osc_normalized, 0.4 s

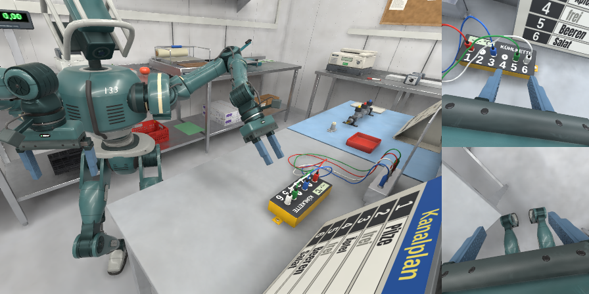R 416 8 144, 0 0 -100, 0 -100 0, 110. L 391 545 134, 60 38 -70, 53 -85 -1, 46. Base. Camera 889 270 465, -85 19 -49, 19 98 6

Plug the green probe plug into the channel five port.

[0.000, 0.000, 0.000, 0.000, 0.000, 0.000, -1.00, -0.210, -0.126, 0.243, 0.002, -0.004, -0.012, -0.27, 0.000, 0.000, 0.000]
